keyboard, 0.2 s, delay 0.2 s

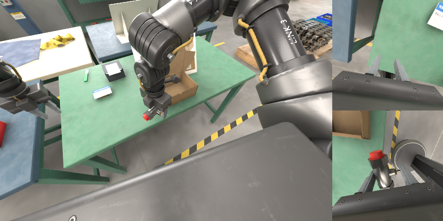R -37 404 263, 0 100 1, 75 0 -66, 65. L -468 392 245, 0 100 0, 81 0 58, 38. Base. Camera 557, 0 84 55, 100 0 0

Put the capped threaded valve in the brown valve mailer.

R> x10 B 15 0 -1.6
